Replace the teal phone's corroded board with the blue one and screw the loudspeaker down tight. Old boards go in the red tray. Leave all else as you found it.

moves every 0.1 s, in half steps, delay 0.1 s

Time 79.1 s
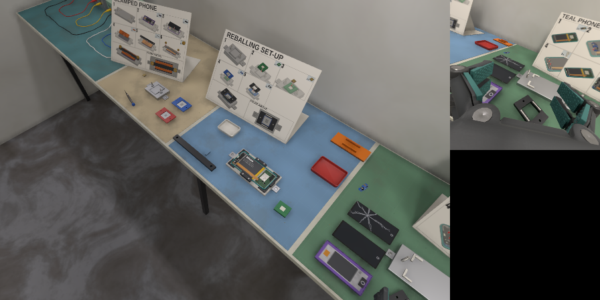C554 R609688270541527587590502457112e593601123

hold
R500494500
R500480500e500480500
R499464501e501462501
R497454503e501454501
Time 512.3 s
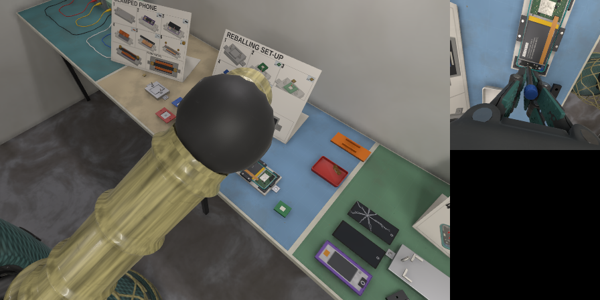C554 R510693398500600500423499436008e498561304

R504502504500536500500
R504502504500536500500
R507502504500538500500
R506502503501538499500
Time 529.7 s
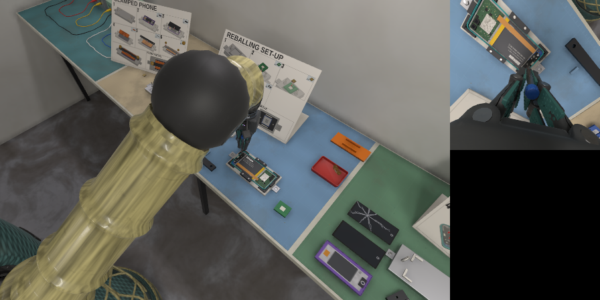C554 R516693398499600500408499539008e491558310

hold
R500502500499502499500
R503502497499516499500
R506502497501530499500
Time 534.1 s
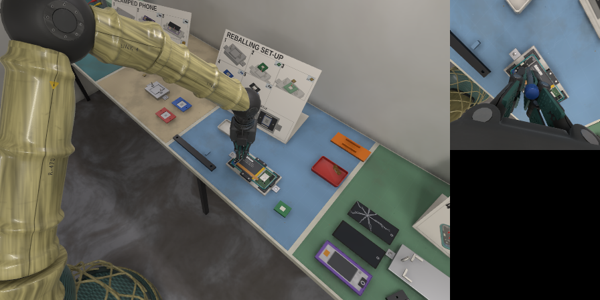C554 R513693388500600500597500478008e434554346

R493502502499538499500
R493502502499538499500
R492502503500540500500
R493502505500540500500
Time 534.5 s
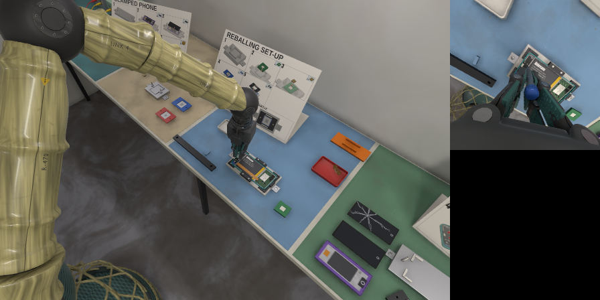C554 R511693388500600500587500451008e428557350

R493500505499538501500
R493502505497534500500
R497502503499522499500
R500502500500508500500
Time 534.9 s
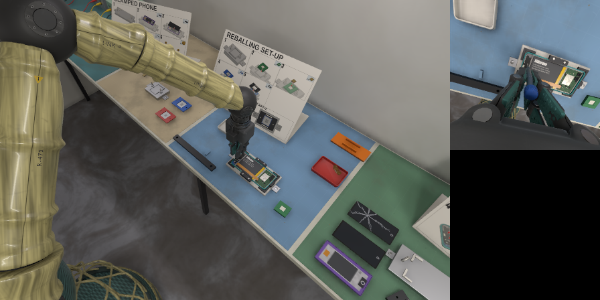C554 R510693389500600500571500429008e423560353

R500502500
hold
R500500500500500500500
R500496500
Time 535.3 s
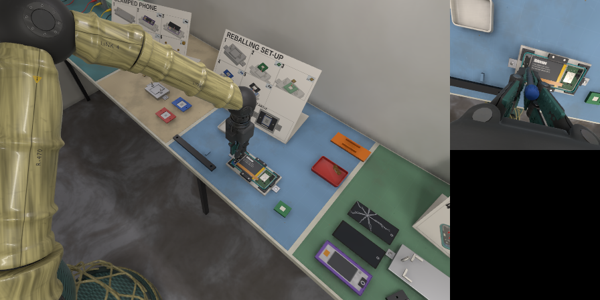C554 R510693389500600500569500428008e423560353

R500494500500490500500
R507494495500450500500
R514496491500408500500
R521500489500390500500
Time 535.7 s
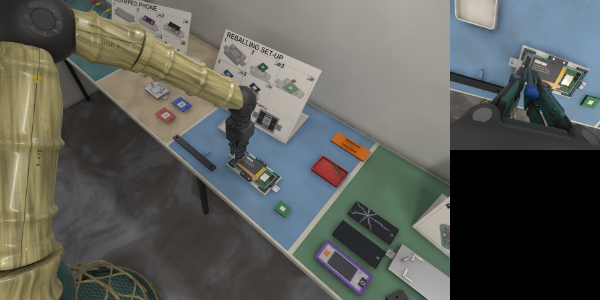C554 R511692389500600500585500447008e430556349

R521500495500386500500
R520498502500386500500
R520498505500384500500
R519500509501384501500
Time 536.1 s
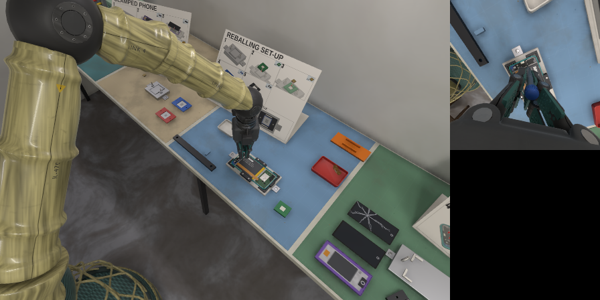C554 R515693388500600500595500530008e447551338

R518500513501386501500e586492446
R512500516500386500500e583498449
R508498521500386500500
R504498522501386501500
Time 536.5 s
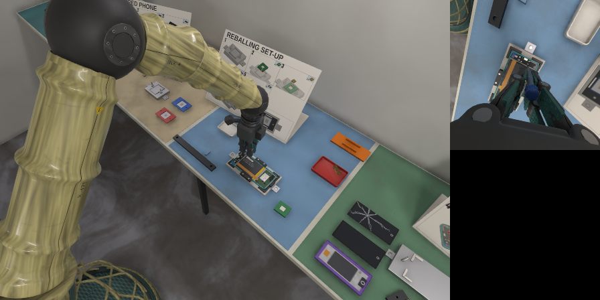C554 R519693391500600500538500593008e464550327

R499500521501386501500
R495500520501388501500
R491500519501388501500
R487498518501386499500
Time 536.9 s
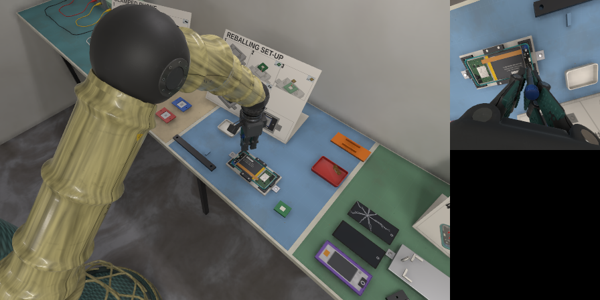C554 R519693395499600500464500593008e475552320

R484498515501386499500e562522459
R479500511501386501500
R479500505501386501500
R479500499500386500500
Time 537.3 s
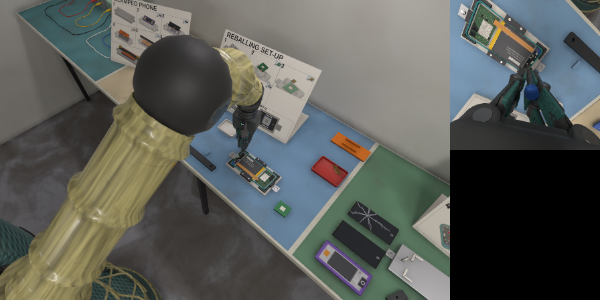C554 R515693399500600500403500523008e492558309

R476500497500386500500
R477500492501386501500e558534455
R481500488501386501500e558538452
R485498484500386500500e553538454
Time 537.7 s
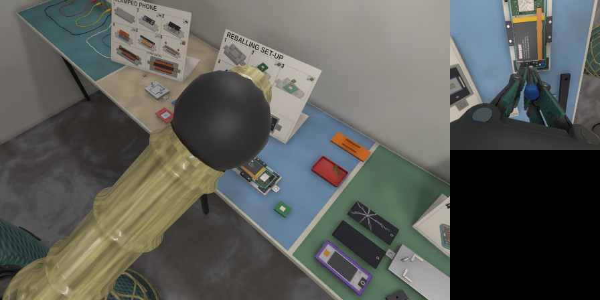C554 R510693397500600500419500441008e503564300

R487500482500386500500e550538454
R491498481500386500500e549540456
R496500478500386500500
R503500479501386501500
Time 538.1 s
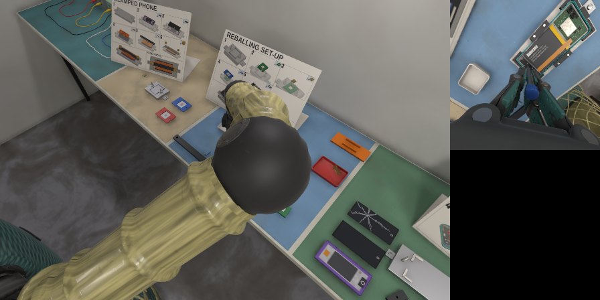C554 R508692393500600500493500400008e513573290

R505500480499390501500
R508500483500392500500e535544465
R511500485500394500500e535544465
R515500487500396500500e530542470
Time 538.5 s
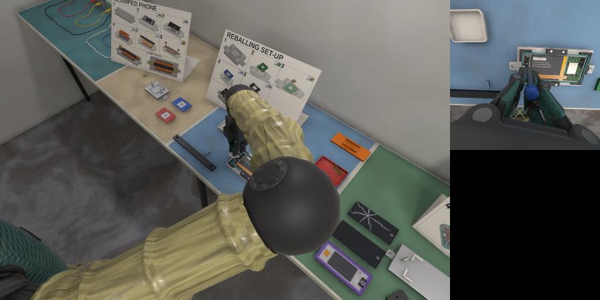C554 R509693390500600500561500421008e519579283

R517500491500396500500e527542473
R513500495500420500500e526544478
R506498500500462500500e515526489
R500500500500490500500
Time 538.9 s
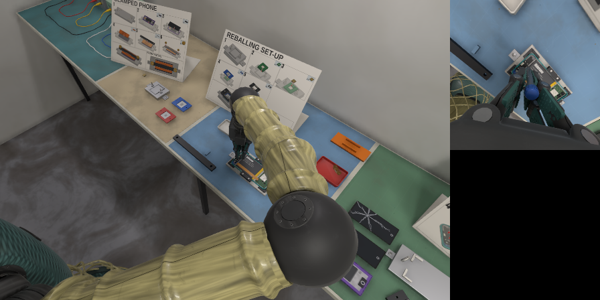C554 R513693388500600500599500484008e526590277

hold
hold
hold
hold
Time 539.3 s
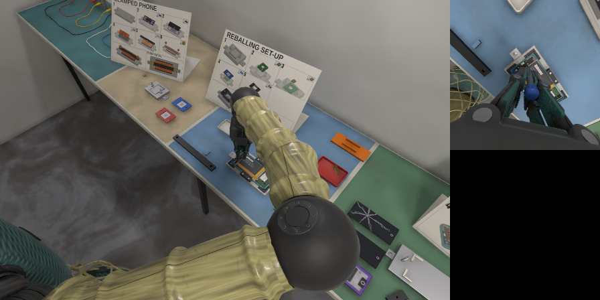C554 R513693388500600500599500485008e526590277

hold
hold
R500500500
R500502500
R500504500
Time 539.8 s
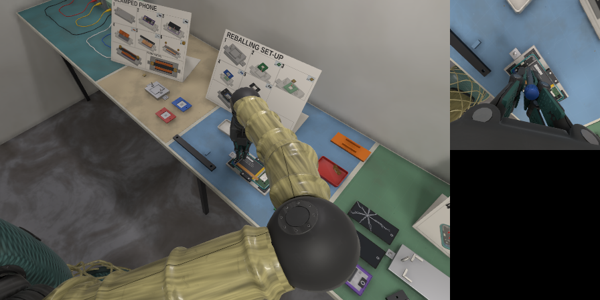C554 R513693388500600500599500485008e526590277

hold
hold
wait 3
R497500500500508500500
R494502500500522500500
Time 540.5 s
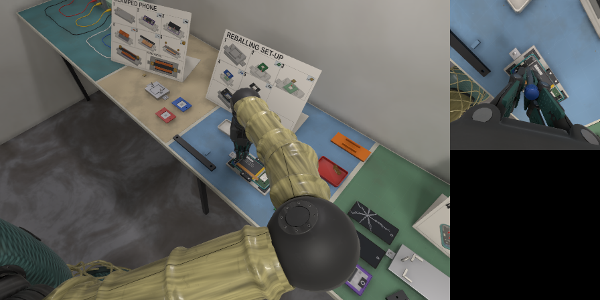C554 R513693388500600500599500484008e526590277

R493502502500532500500
R492502503499536499500
R492500503499536499500
R492502503500536500500
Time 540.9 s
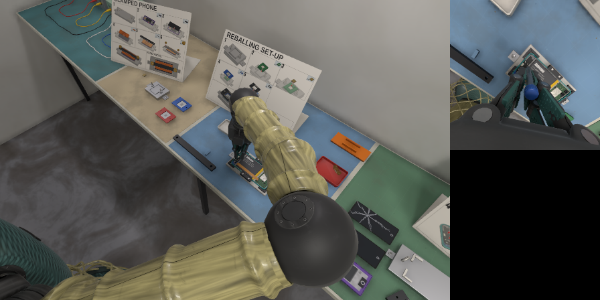C554 R512693388501600500592499462008e524586279

R492502503500536500500
R493502502499536501500
R494502503499536501500
R496502504500536500500
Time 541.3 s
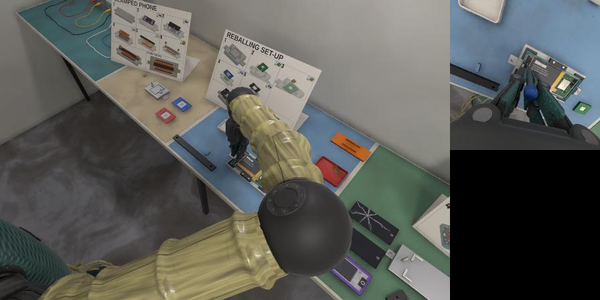C554 R510693389500600500579500438008e522583281

R496502504500538500500
R497502506500538500500
R497502506500536500500
R496502507500536500500
